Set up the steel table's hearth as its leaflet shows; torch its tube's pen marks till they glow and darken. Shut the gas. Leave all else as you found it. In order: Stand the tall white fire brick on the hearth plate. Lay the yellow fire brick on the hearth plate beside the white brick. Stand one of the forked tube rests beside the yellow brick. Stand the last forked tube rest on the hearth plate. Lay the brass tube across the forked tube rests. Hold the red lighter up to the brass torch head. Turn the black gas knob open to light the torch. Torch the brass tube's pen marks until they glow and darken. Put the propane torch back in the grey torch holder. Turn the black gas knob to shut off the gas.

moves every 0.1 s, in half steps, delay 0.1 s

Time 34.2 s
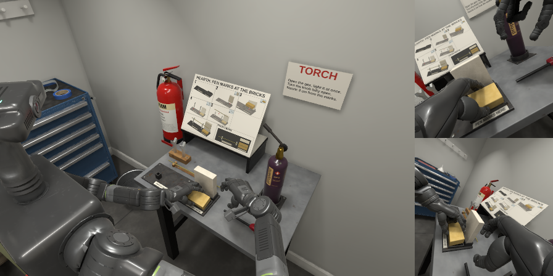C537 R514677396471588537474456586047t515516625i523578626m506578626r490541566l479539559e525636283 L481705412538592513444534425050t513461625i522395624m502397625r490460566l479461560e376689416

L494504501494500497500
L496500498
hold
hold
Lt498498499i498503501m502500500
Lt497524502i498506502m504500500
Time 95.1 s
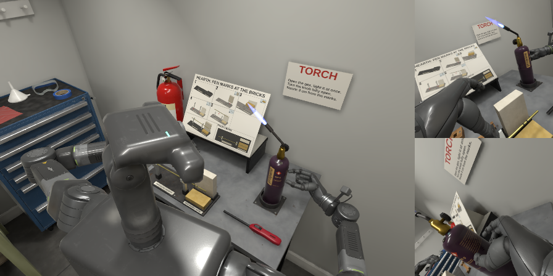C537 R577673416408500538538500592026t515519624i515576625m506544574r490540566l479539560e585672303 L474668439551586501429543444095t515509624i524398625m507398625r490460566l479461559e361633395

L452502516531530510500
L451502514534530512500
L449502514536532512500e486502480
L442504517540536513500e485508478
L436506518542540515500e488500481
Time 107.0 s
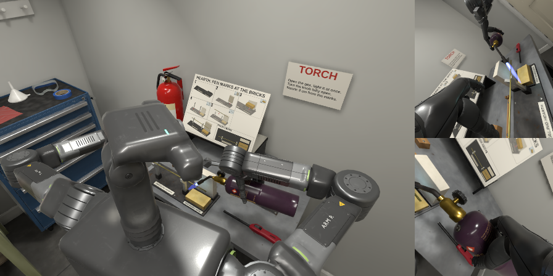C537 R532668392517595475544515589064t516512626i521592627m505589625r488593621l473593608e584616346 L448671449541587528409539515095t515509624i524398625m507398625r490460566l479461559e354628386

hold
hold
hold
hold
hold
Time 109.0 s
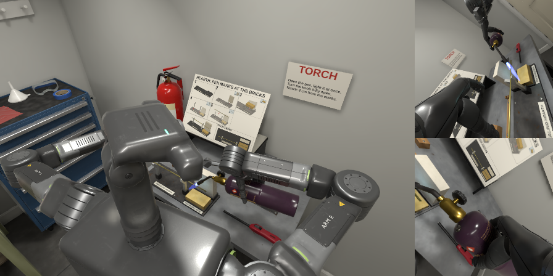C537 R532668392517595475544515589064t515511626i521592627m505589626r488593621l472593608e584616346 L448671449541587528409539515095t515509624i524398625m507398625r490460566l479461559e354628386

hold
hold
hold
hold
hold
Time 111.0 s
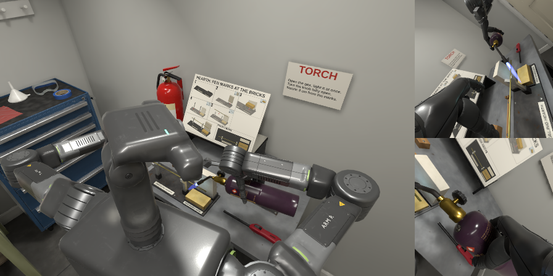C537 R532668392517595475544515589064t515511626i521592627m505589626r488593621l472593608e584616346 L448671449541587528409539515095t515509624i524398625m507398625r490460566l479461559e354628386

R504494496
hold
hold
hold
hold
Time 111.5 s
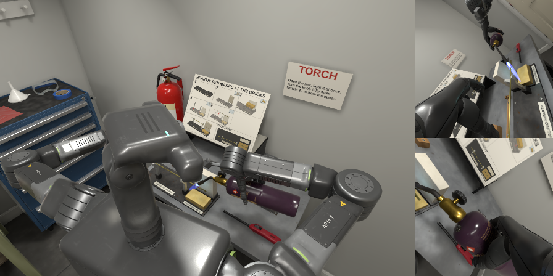C537 R533668392517595475544515589064t515511626i521592627m505589626r488593621l472593608e585614346 L448671449541587528409539515095t515509624i524398625m507398625r490460566l479461559e353628386

hold
hold
hold
hold
hold
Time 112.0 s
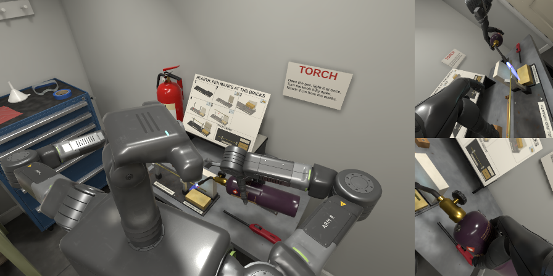C537 R533668392517595475544515589064t515511626i521592627m505589626r488593621l472593608e585614346 L448671449541587528409539515095t515509624i524398625m507398625r490460566l479461559e353628386

hold
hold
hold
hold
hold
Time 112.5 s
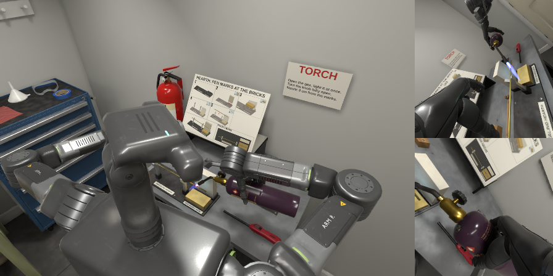C537 R533668392517595475544515589064t515511626i521592627m505589626r488593621l472593608e585614346 L448671449541587528409539515095t515509624i524398625m507398625r490460566l479461559e353628386

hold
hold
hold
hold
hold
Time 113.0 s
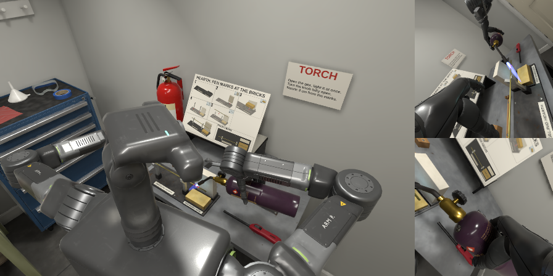C537 R533668392517595475544515589064t515511626i521592627m505589626r488593621l472593608e585614346 L448671449541587528409539515095t515509624i524398625m507398625r490460566l479461559e353628386

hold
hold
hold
Rt501524498m499492498l500501500
hold
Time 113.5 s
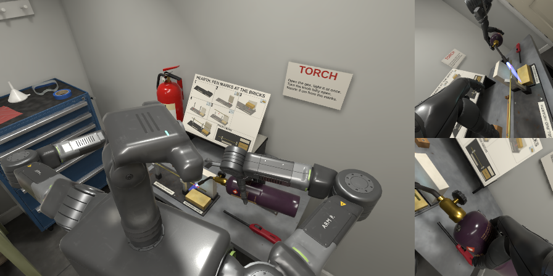C537 R533668392517595475544515589064t515511626i521592627m505589626r488593621l472593608e585614346 L448671449541587528409539515095t515509624i524398625m507398625r490460566l479461559e353628386

Rl500499500
hold
Rt500525497l500502499
hold
hold
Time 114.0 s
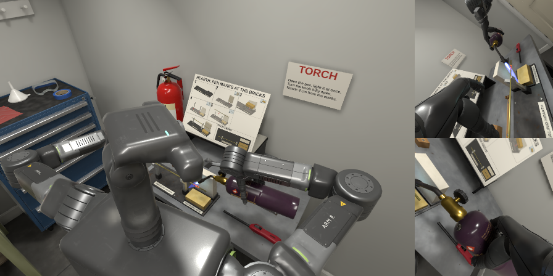C537 R533668392517595475544515589064t517511626i521592627m504589625r488593621l473592608e585614346 L448671449541587528409539515095t515509624i524398625m507398625r490460566l479461559e353628386

Rt498525497
hold
hold
hold
hold
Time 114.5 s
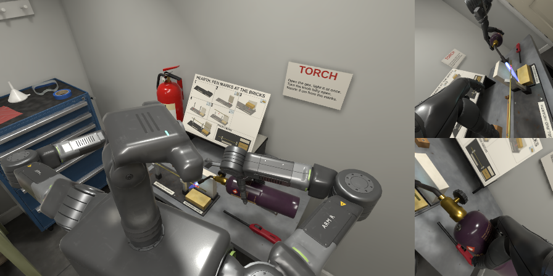C537 R533668392517595475544515589064t516511626i521592627m504589625r488593621l473592608e585614346 L448671449541587528409539515095t515509624i524398625m507398625r490460566l479461559e353628386

hold
hold
Rt498524497
hold
hold
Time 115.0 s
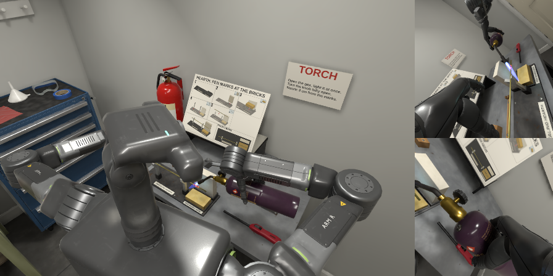C537 R533668392517595475544515589064t516511626i521592627m504589625r488593621l473592608e585614346 L448671449541587528409539515095t515509624i524398625m507398625r490460566l479461559e353628386

hold
hold
hold
hold
hold
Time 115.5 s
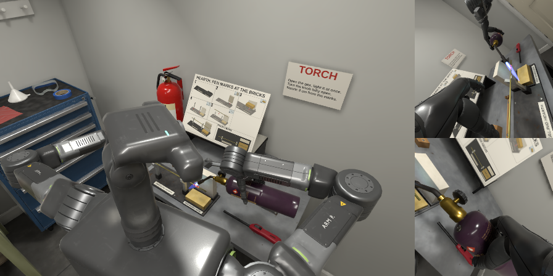C537 R533668392517595475544515589064t516511626i521592627m504589625r488593621l473593608e585614346 L448671449541587528409539515095t515509624i524398625m507398625r490460566l479461559e353628386

hold
hold
hold
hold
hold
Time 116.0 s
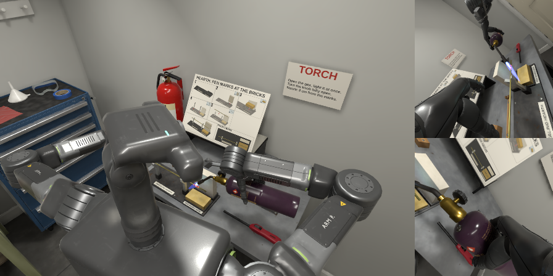C537 R533668392517595475544515589064t515511626i521592627m504589625r488593621l473593608e585614346 L448671449541587528409539515095t515509624i524398625m507398625r490460566l479461559e353628386

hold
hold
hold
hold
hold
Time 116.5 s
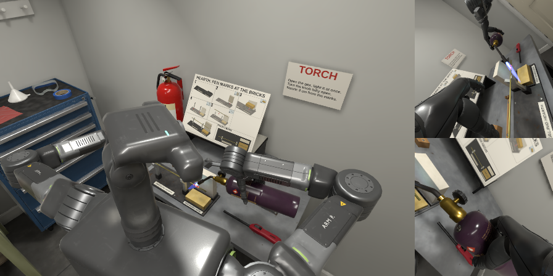C537 R533668392517595475544515589064t515511626i521592627m504589625r488593621l473593608e585614346 L448671449541587528409539515095t515509624i524398625m507398625r490460566l479461559e353628386

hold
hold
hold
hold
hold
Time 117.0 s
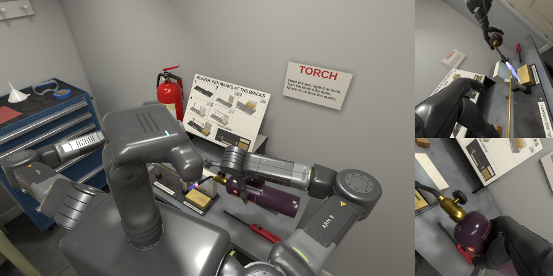C537 R533668392517595475544515589064t515511626i521592627m504589625r488593621l473593608e585614346 L448671449541587528409539515095t515509624i524398625m507398625r490460566l479461559e353628386

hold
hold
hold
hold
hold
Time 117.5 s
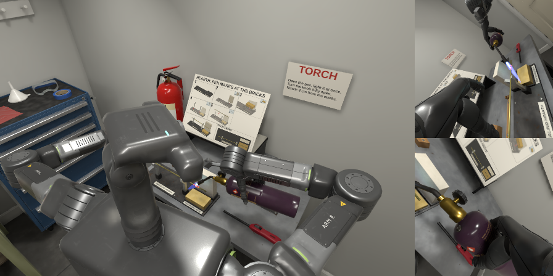C537 R533668392517595475544515589064t515511626i521592627m504589625r488593621l473593608e585614346 L448671449541587528409539515095t515509624i524398625m507398625r490460566l479461559e353628386

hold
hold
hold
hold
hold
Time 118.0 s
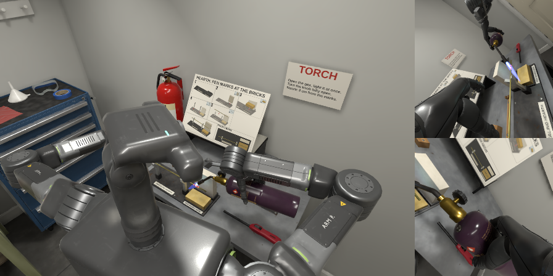C537 R533668392517595475544515589064t515511626i521592627m504589625r488593621l473593608e585614346 L448671449541587528409539515095t515509624i524398625m507398625r490460566l479461559e353628386

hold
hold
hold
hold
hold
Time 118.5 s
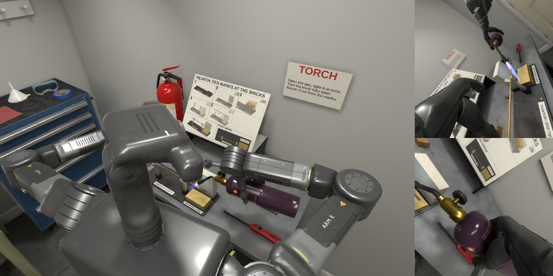C537 R533668392517595475544515589064t515511626i521592627m504589625r488593621l473593608e585614346 L448671449541587528409539515095t515509624i524398625m507398625r490460566l479461559e353628386

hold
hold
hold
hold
R517492492505502511500
